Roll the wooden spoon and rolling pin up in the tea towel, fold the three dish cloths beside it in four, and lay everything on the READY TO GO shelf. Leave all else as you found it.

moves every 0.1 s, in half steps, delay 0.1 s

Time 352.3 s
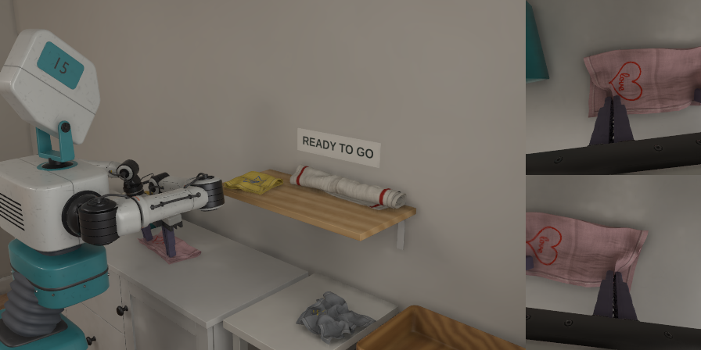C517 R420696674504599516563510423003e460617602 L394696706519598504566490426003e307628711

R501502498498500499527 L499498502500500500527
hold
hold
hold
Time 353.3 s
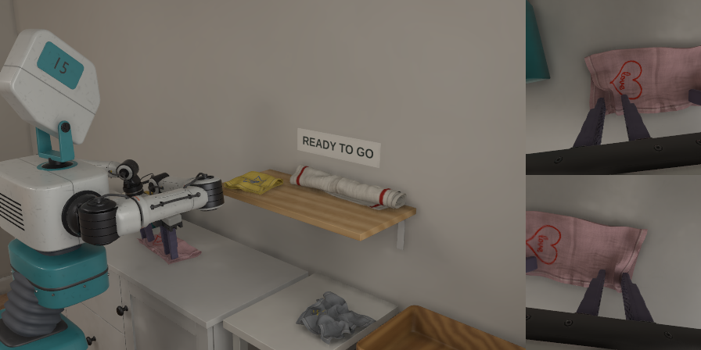C517 R420696673504599515563509423030e460617603 L394695707519598504566490426030e306628711

R501454498 L499454502
R503448499 L496446502500502500500
R502452501501502498500 L489442503498514496500
R501458503500504496500 L477446503495528493500
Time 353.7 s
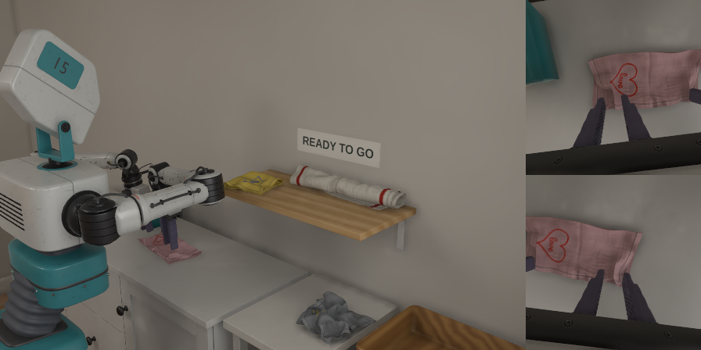C517 R420686673504599515563509423034e461613602 L393685707519598504565490424030e306625711

R497466505501504494500 L462448506493534492500
R495470509501502494500 L450452506493534492500
R495476509501502494500 L443458507493534492500
R493480512501504494500 L440462507493534492500
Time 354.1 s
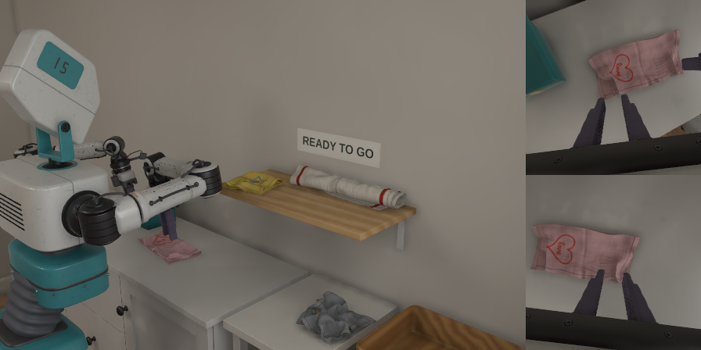C517 R420678674509598516561507421034e459608603 L384674708526596494543483412030e295621709

R492486514501504494500 L444466509494534490500
R492490514501502494500 L448472510495534488500
R492494518500500493500 L453474510497532485500
R490496522499500495500 L455474511497530482500
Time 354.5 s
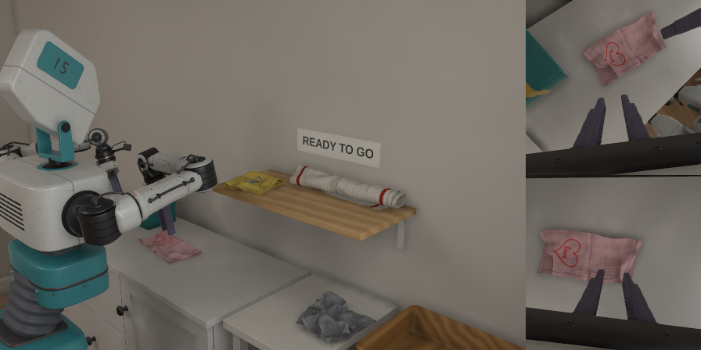C517 R418675677514598517560505420034e455605606 L372667710531593483518476404030e282619704

R485496526498500496500 L455476511497530482500
R486496529499500497500 L456478512497530482500
R485498531500500496500 L459484511497528485500
R486500529500500496500 L465488510499524486500
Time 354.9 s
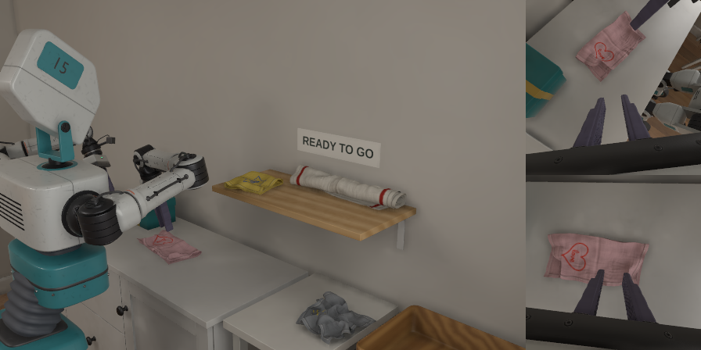C517 R415675683517597515560502420034e449605611 L363661713539588473493473404030e272617698

R490500522499500497500 L474492506499518490500
R494500515 L482496503500514493500
R496500507 L492498502
hold
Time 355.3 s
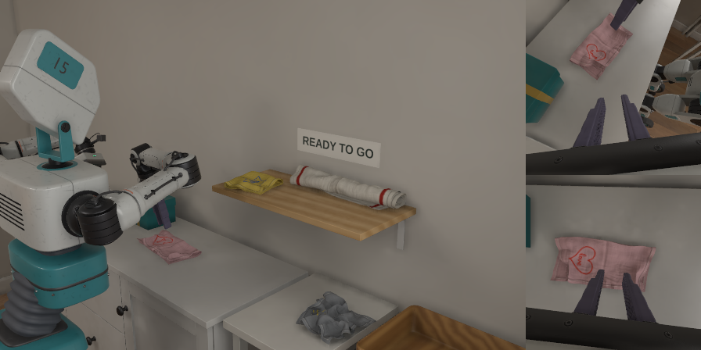C517 R413675688519597514560500420034e443605615 L358660714542585467479474406030e268616695

hold
hold
R502508504
R502518508
R501530510500498500500
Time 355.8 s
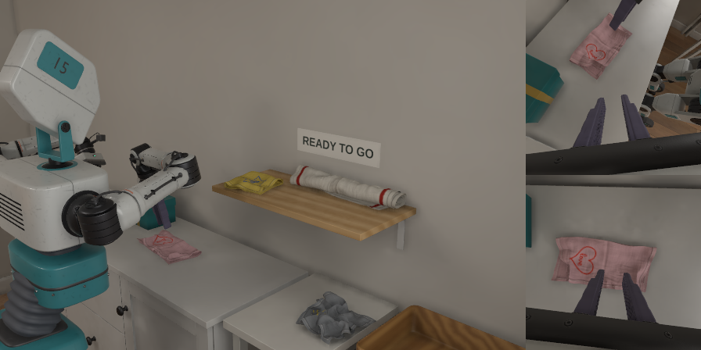C517 R413675688519597515560501420034e443605616 L357660714542585467479474406030e268616695

R502536513
R504540514501498498500
R503540515
R503540515
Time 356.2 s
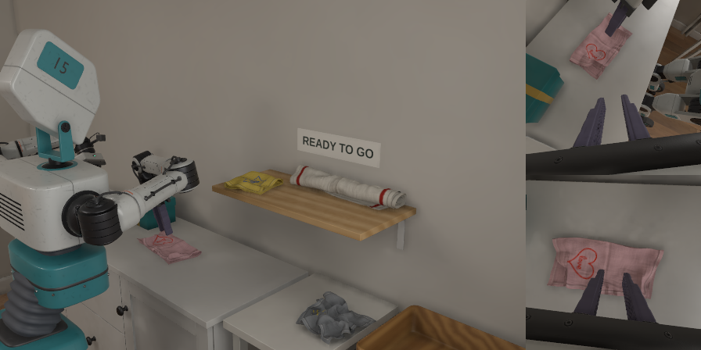C517 R414683690519597515561500421034e441609617 L357660714541585467479474406030e268616695

R504538514500498500500
R504538514
R504538514
R502532513
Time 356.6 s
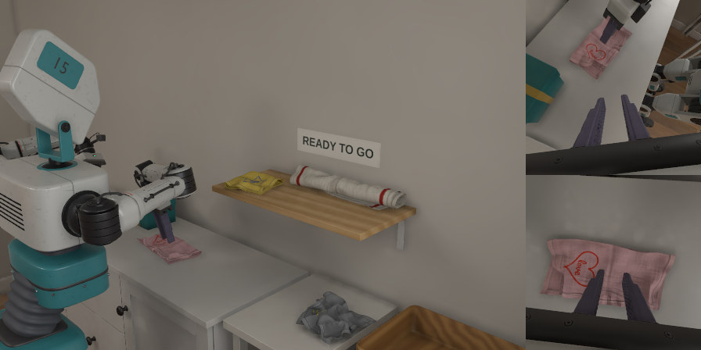C517 R415691694519597515562500422034e439614619 L357660714541585467479474406030e268616695

R502522508
R501510503
hold
R499500502500498500500
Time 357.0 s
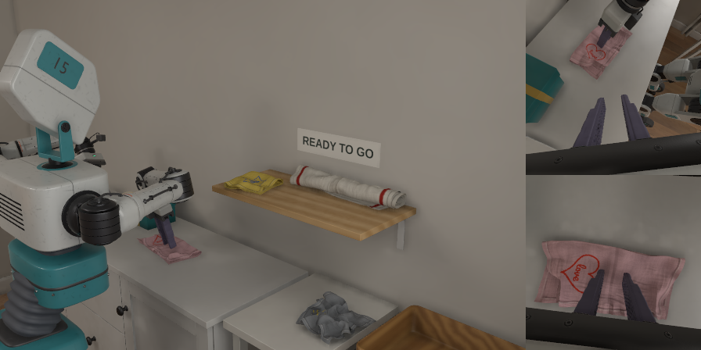C517 R415696695519597515562500422034e437618620 L357660714541585467479474406030e268616695

hold
R500500500500500500500
hold
hold
R500504500
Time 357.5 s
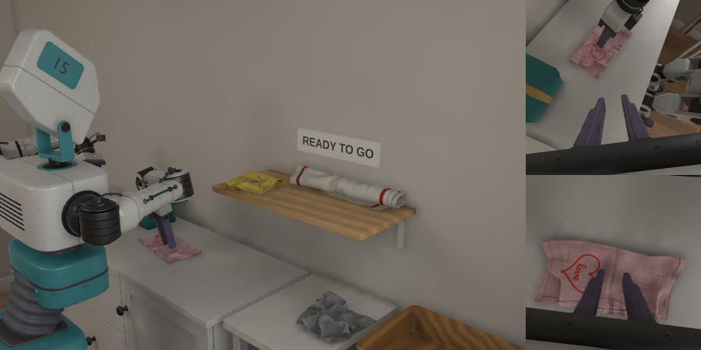C517 R415696695519597515562500422034e437618620 L357660714541585467479474406030e268616695

R500508500
R500508500
R500508500
R500508500
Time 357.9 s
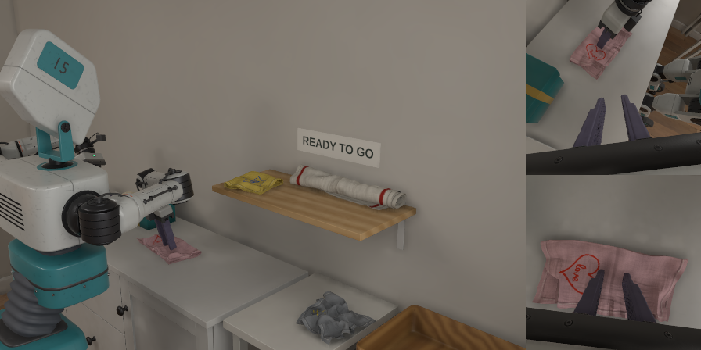C517 R415698695519597515562500422034e437618620 L357660714541585467479474406030e268616695

R500510500
hold
hold
R500508500500500500497
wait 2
R500506500
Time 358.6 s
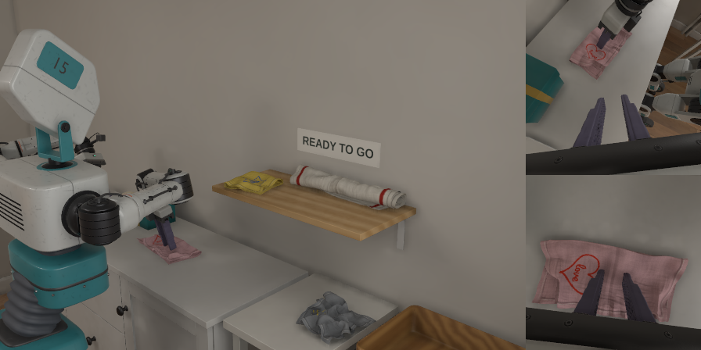C517 R415698695519597515562500422034e437618620 L357660714541585467479474406030e268616695

R500506500500500500497
hold
R501506498498500499497
hold
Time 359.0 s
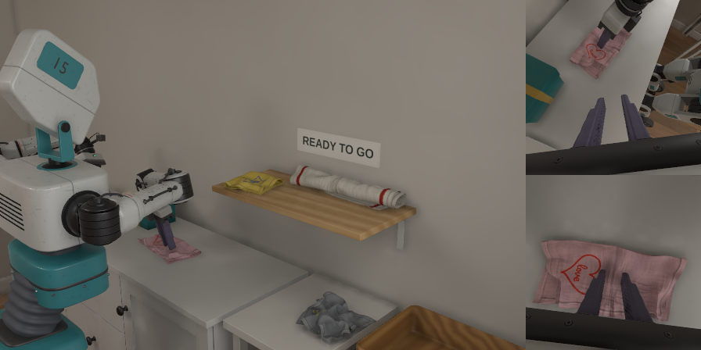C517 R415698696519597516562500422029e437618620 L357660714541585467479474406030e268616695

R501506498500500500497
hold
R501506498499500502497
R501508498
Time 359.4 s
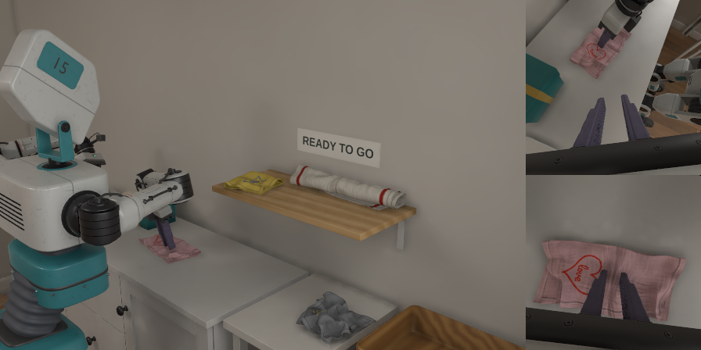C517 R415698696519597516562500422024e437618620 L357660714541585467479474406030e268616695

R501508498498500499497
hold
R500508500500500500497
hold
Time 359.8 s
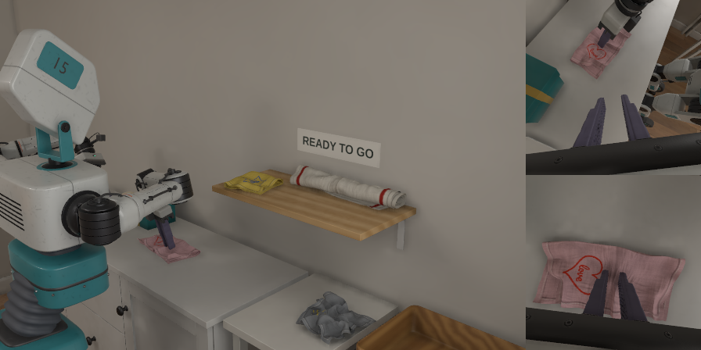C517 R415698696519597515562500422019e436618620 L357660714542585467479474406030e268616695

R501508498498500499497
hold
R501508498499500502497
hold
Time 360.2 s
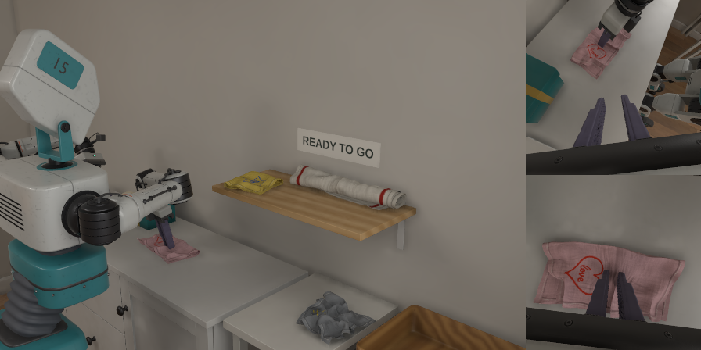C517 R415698696520597515562500422015e436618620 L357660714542585467479474406030e268616695

R501508498500500500497
hold
R501506498498500499497
hold
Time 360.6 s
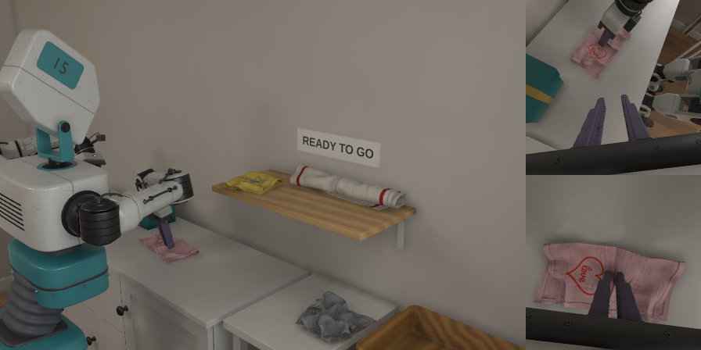C517 R415698696519597516562501422011e437618620 L357660714541585467479474406030e268616695

R501508498500500500497
hold
hold
hold
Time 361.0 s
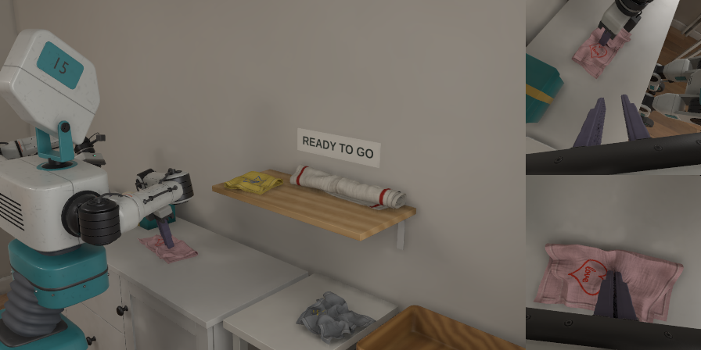C517 R415698696519597516562501422002e437618620 L357660714541585467479474406030e268616695

hold
R501508498497500501507
hold
R501510498
hold
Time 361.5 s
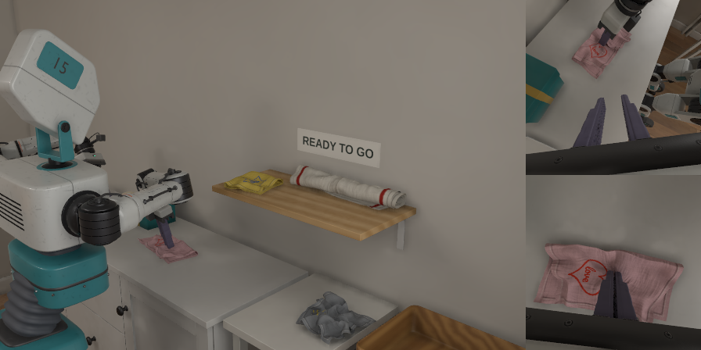C517 R415698696519597515562500422002e436619620 L357660714542585467479474406030e268616695

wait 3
R500498500500500500490
R501492498
R501482498
R500472500
R500474500
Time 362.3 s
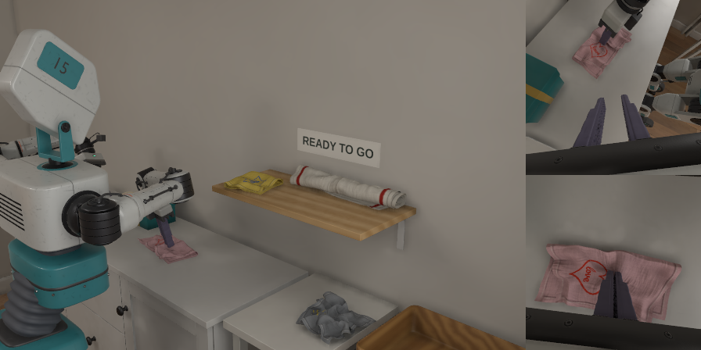C517 R415696695519597515562500422002e437617620 L357660714541585467479474406030e268616695

R500480500
hold
hold
hold
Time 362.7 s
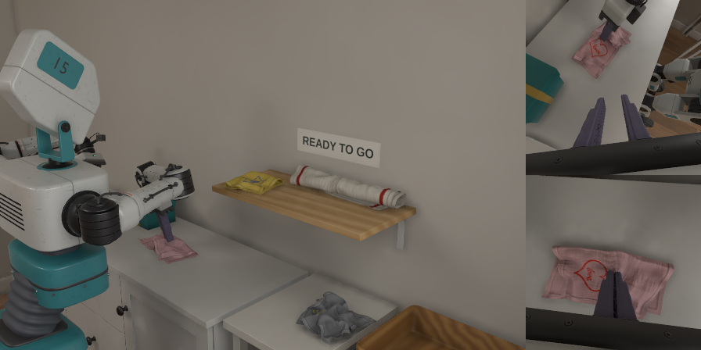C517 R415691695519597515562500422002e437615620 L357660714541585467479474406030e268616695

R500500500
R500502500
R497510498497500501500
R495520497496500502500
R494524499498500503500
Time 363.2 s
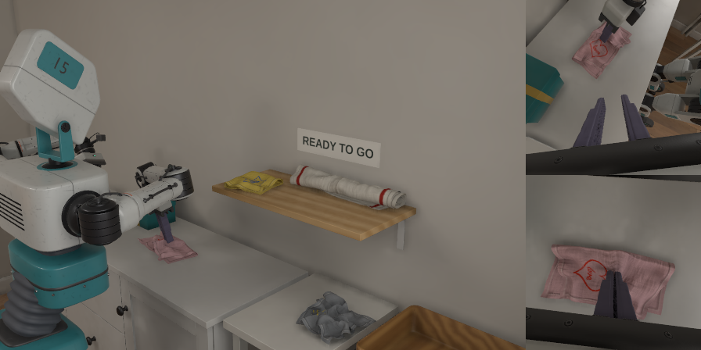C517 R415693695519597514562499422002e437616620 L357660714541585467479474406030e268616695

R494522499498500503500
R497514498
hold
hold
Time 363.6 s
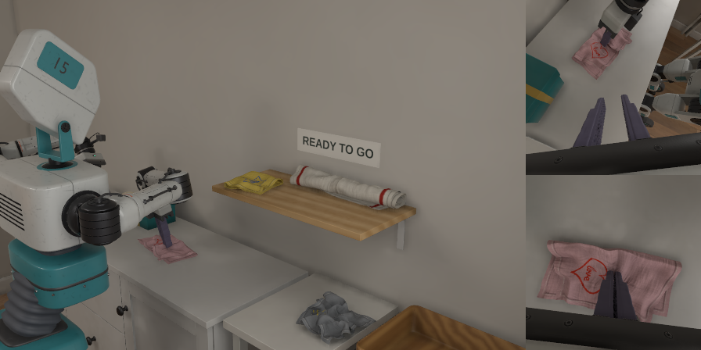C517 R414697695517598513562500422002e436618620 L357660714541585467479474406030e268616695

hold
R500500500500500500540
R500500500500500500540
R500500500500500500540
R500500500499500502540
R500500500499500502540
R502500501500500500540
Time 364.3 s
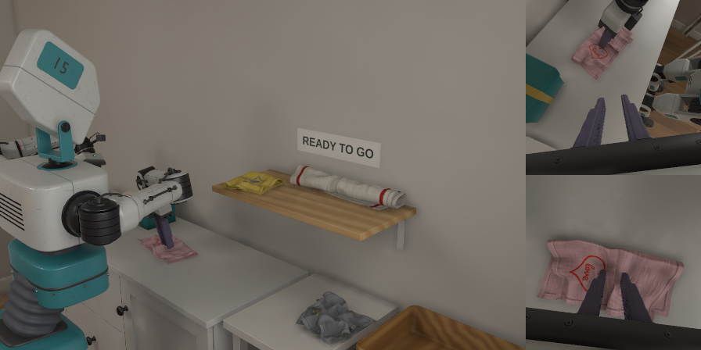C517 R414697695516598513562500422038e436618620 L357660714541585467479474406030e268616695

R500500500500500500524
hold
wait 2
R500502500
R500506500
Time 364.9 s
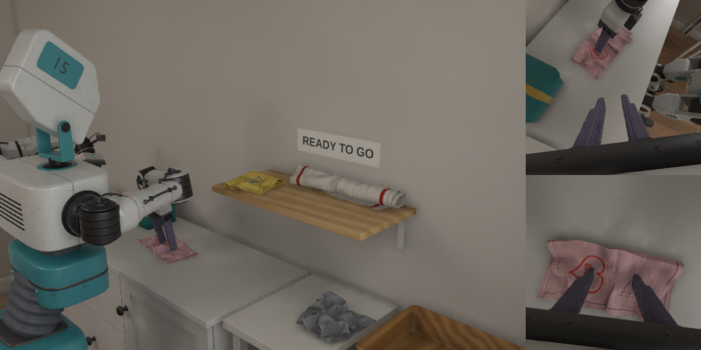C517 R414697695516598513562500422070e436618620 L357660714541585467479474406030e268616695

R500508500
R500508500
R500506500
R500508500
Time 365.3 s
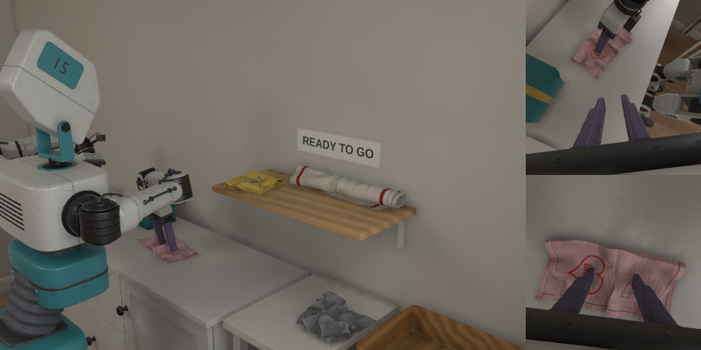C517 R414698695516598513562500422070e436619620 L357660714541585467479474406030e268616695

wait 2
R500508500500500500497
hold
R500506500
hold
R500506500500500500497
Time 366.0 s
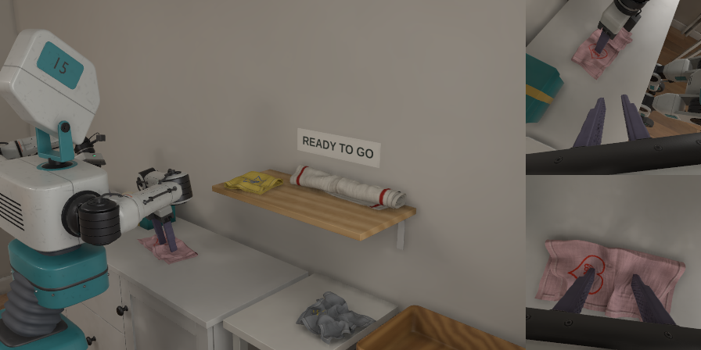C517 R414698695516598513562500422067e436619620 L357660714541585467479474406030e268616695

hold
R500508500500500500497
hold
R500506500498500499497
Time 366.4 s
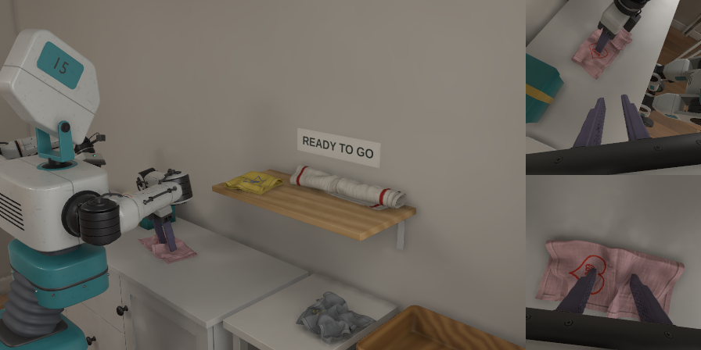C517 R414698695516598513562500422062e436619620 L357660714541585467479474406030e268616695

hold
R501508498500500500497
hold
R501506498500500500497
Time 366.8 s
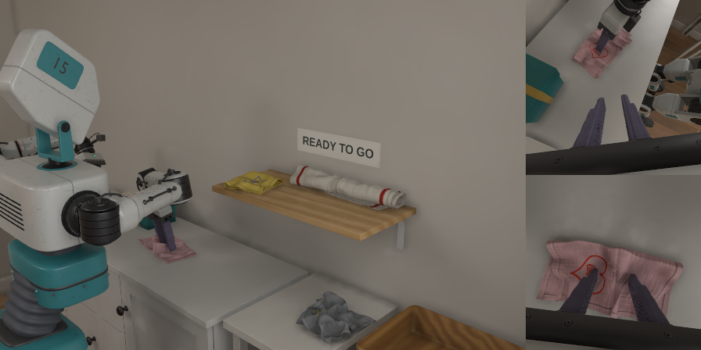C517 R414698695516598513562500422057e436619620 L357660714542585467479474406030e268616695

hold
R500508500498500499497
hold
R500508500500500500497
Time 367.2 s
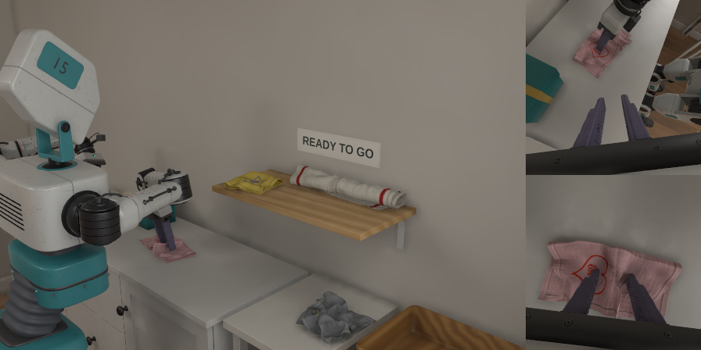C517 R414698695517598513562500422051e436619620 L357660714541585467479474406030e268616695

hold
R501508498500500500497
hold
R501508498498500499497
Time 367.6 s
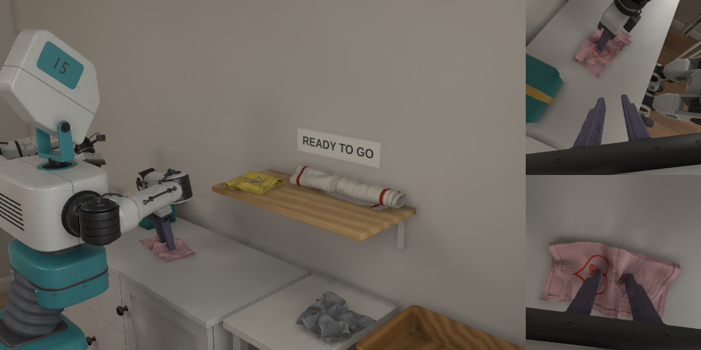C517 R414698695517598513562500422046e436619620 L357660714541585467479474406030e268616695

hold
R500508500499500502497
hold
R501508498500500500497
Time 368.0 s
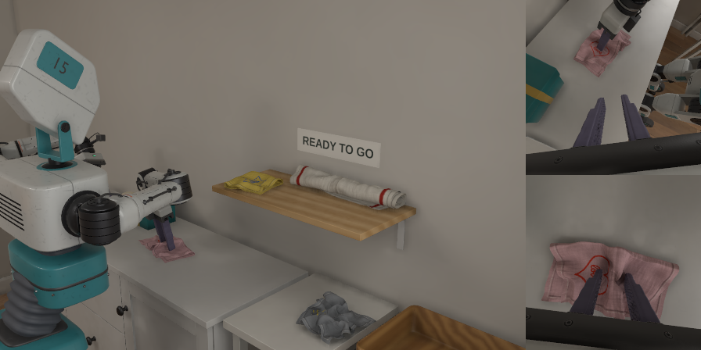C517 R414698695516598513562500422041e436619620 L357660714541585467479474406030e268616695

hold
R500508500498500499497
hold
R499506497500500500497
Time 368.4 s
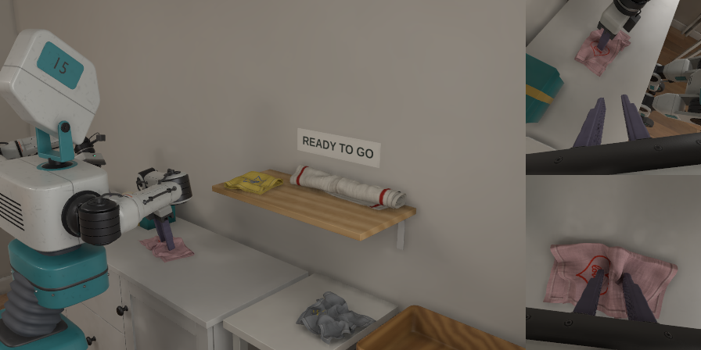C517 R414698695517598513562500422035e436619620 L357660714541585467479474406030e268616695

hold
R501506498500500500497
hold
R500508500498498499497
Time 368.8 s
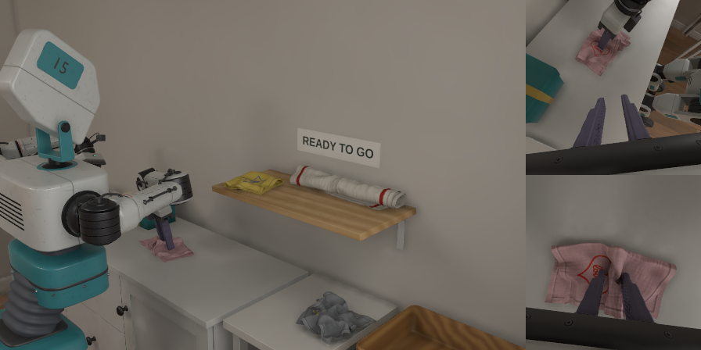C517 R414698695517598513562500422030e436619620 L357660714541585467479474406030e268616695

hold
R500508500499500502497
hold
R501508498500500500497
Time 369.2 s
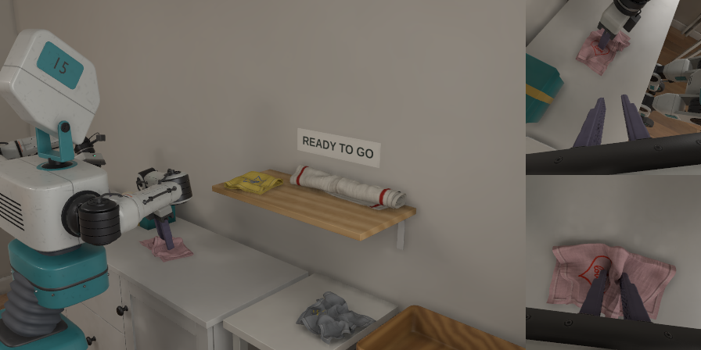C517 R414698695516598513562500422025e436619620 L357660714542585467479474406030e268616695

hold
R501508498498500499497
hold
R500506500500500500497
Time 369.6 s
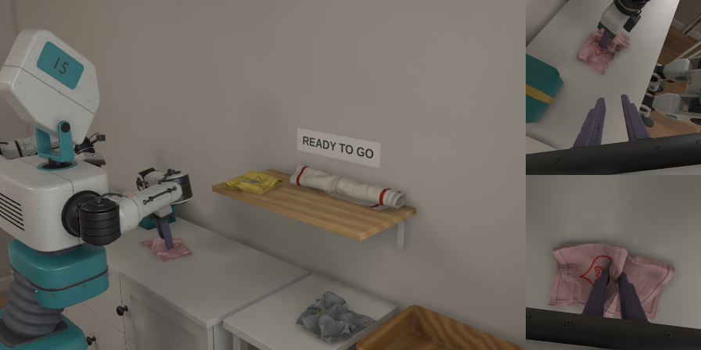C517 R414698695517598513562500422020e436619620 L357660714541585467479474406030e268616695

R500508500
R500508500500500500497
hold
R499508497500500500497
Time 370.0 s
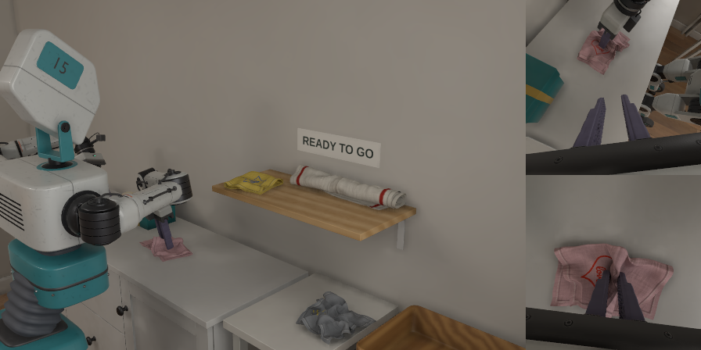C517 R414698695517598513562500422015e436619620 L357660714541585467479474406030e268616695

hold
R501508498497500501497
hold
hold
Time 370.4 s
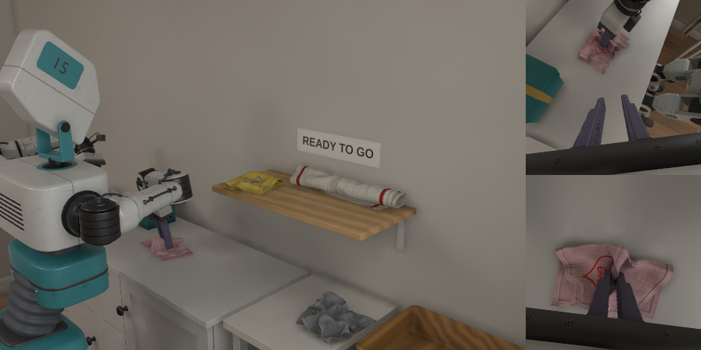C517 R414698695516598513562500422012e436619620 L357660714541585467479474406030e268616695

R500508500500500500500
hold
R501506498
hold
hold
R500508500
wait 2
R501508498500500500494
R501508498500500500494
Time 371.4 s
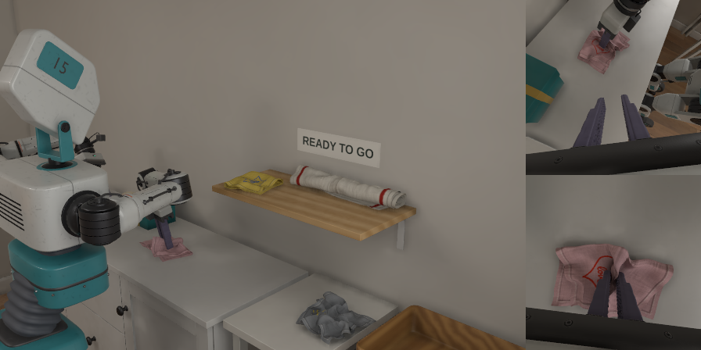C517 R414698695516598513562500422012e436619620 L357660714541585467479474406030e268616695

R500508500500500500494
hold
hold
hold
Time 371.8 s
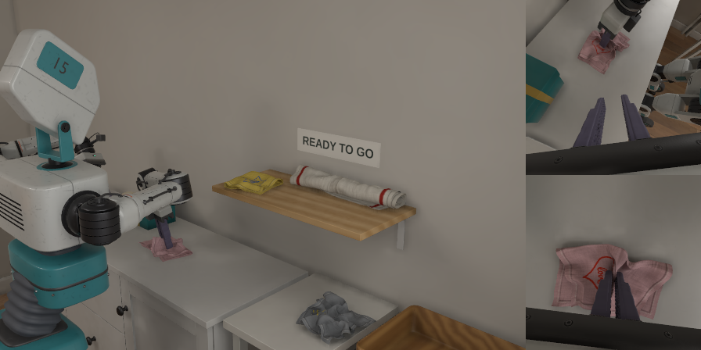C517 R414698695516598513562500422004e436619620 L357660714541585467479474406030e268616695

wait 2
R500496500
R498488499
R498474499
R499460497
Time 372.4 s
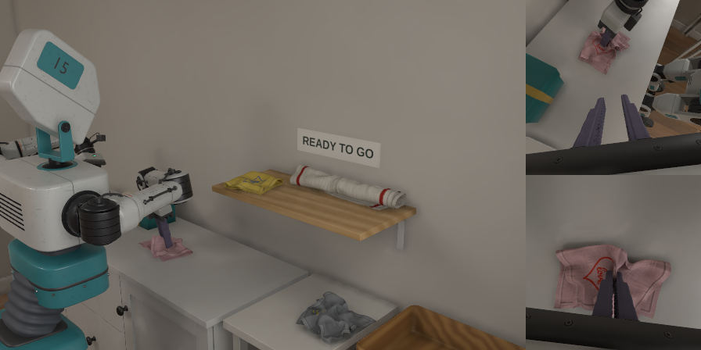C517 R414697695516598513562500422004e436618620 L357660714541585467479474406030e268616695

R499450497
R498446496
R494446494498498499500
R492444493
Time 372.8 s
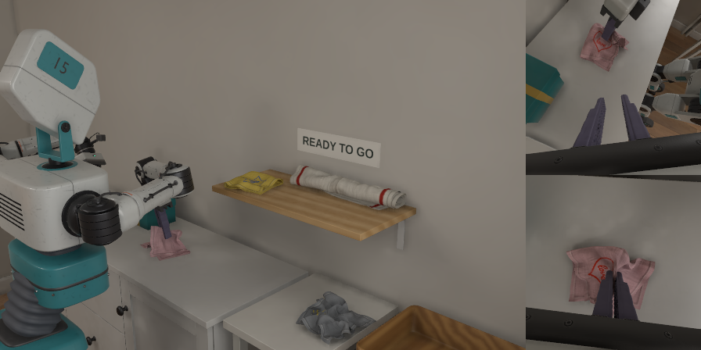C517 R413687694516598513562500422004e437613619 L357660714541585467479474406030e268616695

R493446492500496500500
R494446487500496500500
R493446484501496498500
R491446483501496498500
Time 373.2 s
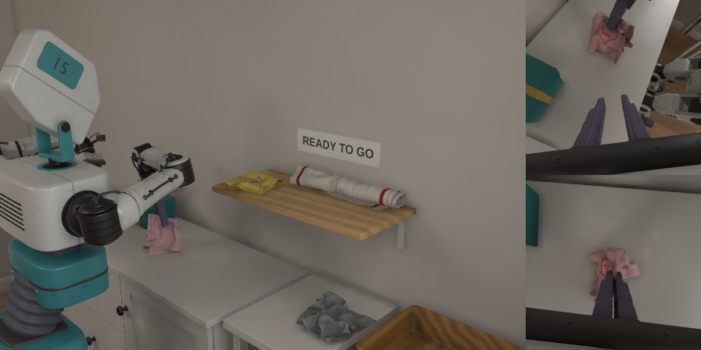C517 R412675692516598514564500423004e438606618 L357660714541585467479474406030e268616695

R492454482500496500500
R494460483
R495470488500498500500
R494480490
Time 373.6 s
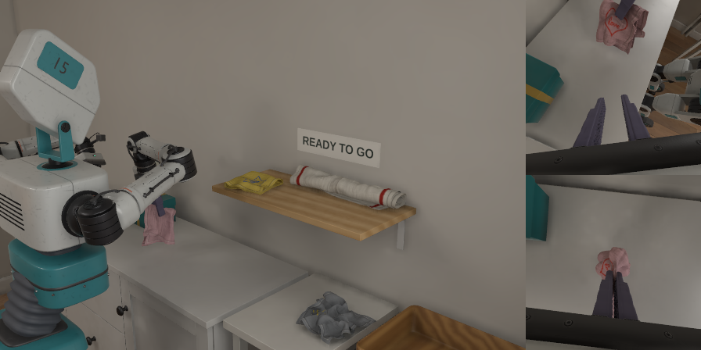C517 R410664689517598515566500425004e440600616 L357660714541585467479474406030e268616695

R497490494
hold
hold
hold
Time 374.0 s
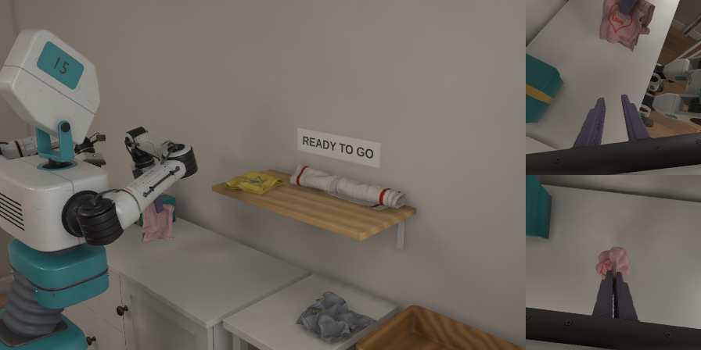C517 R409661687517597515567500426004e441599615 L357660714541585467479474406030e268616695

hold
hold
hold
hold
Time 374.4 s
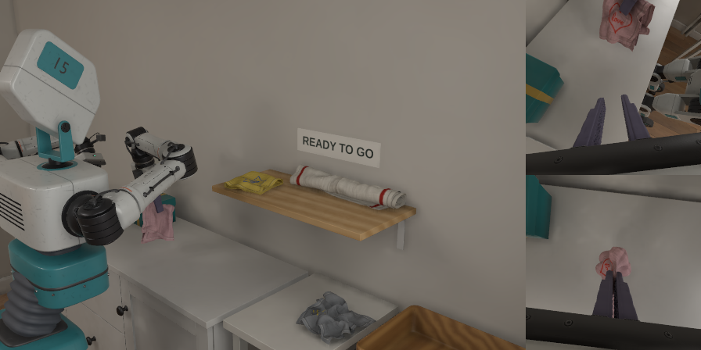C517 R409661687517598515567500426004e441599615 L357660714541585467479474406030e268616695

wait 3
R499486497
R499470495503498499500
R500452493504498500500
R501440489504498500500
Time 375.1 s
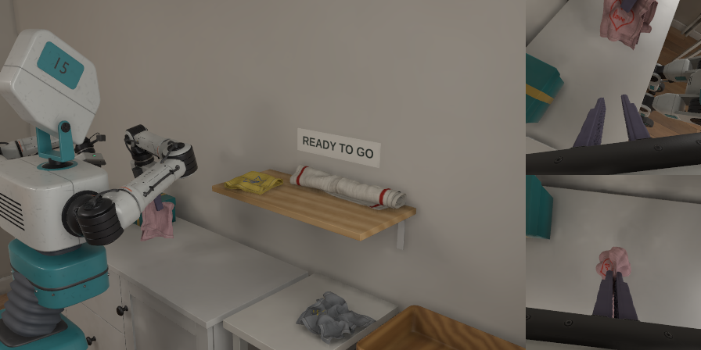C517 R409658687517597516567500426004e441597615 L357660714541585467479474406030e268616695

R504426484506498501500
R505418482506496501500
R510416483507498500500 L500500500
R512416484507498500500
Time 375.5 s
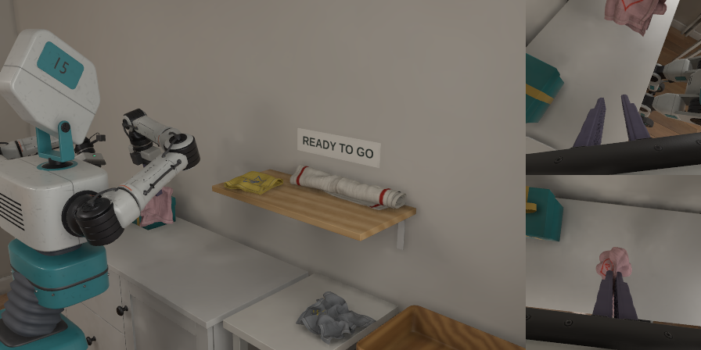C517 R410643684516597521569504428004e443589610 L357660714541585467479474406030e268616695

R514418483506496501500
R516418484508496502500
R521418484507498500500
R522418482506500497500
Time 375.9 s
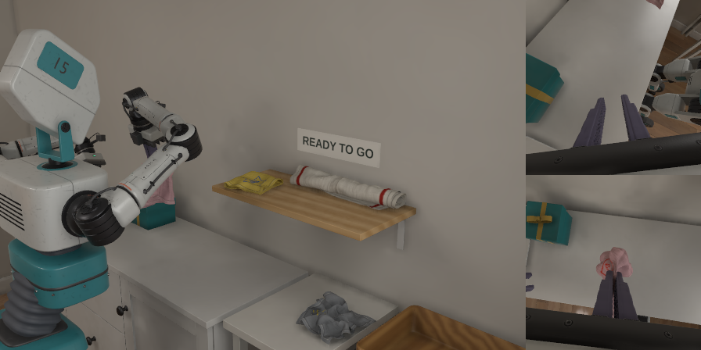C517 R413624680515595527570509430004e446581604 L357660714541585467479474406030e268616695

R528414484505500496500e493454468
R532408484505500496500e486446464
R539406483505502496500e485450466
R544410484505502496500e484450463
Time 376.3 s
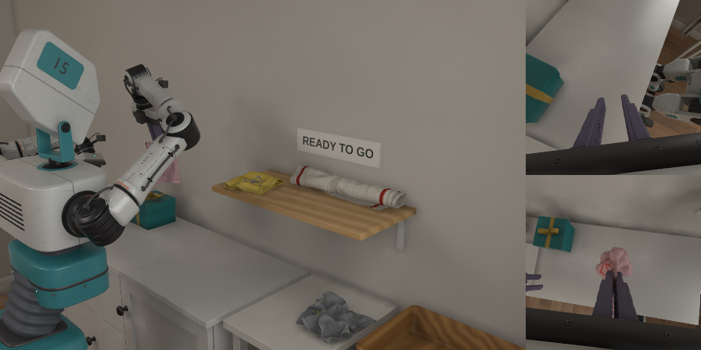C517 R419605676517594531571510430004e445571597 L357660714541585467479474406030e268617695

R548422481503500495500e488460465
R550436480503500495500
R553456480503502495500
R557472477503502495500e512482463
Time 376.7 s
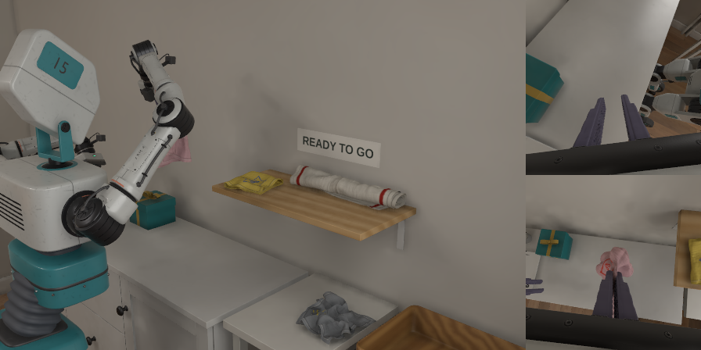C517 R429588672520592533571510430004e442563590 L357660714541585467479474406030e268616695

R563484474500500493500e517486462
R570490471497500494500e521496471
R578494468494500494500e525502473
R585494468494500494500e519498467
